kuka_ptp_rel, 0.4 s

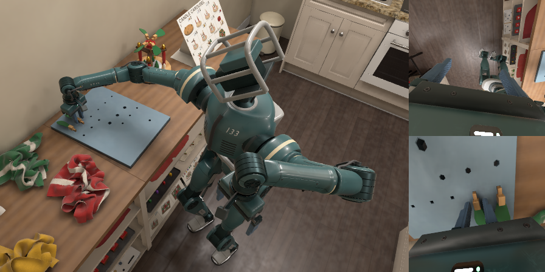R joints 48 66 -42 58 -109 89 -129, 449 -599 48, -1 -1 -100, 90 43 -1, 27. L joints -5 133 38 99 -41 105 -147, 333 303 449, 0 0 -100, 0 -100 0, 110. Torso joints 432. Base. Camera 674 512 1232, -43 -46 -78, -79 61 8

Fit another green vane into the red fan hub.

R: PTP_REL {A1 -0.57, A2 -0.42, A3 -0.22, A4 -0.58, A5 -0.01, A6 -0.98, A7 -0.17}
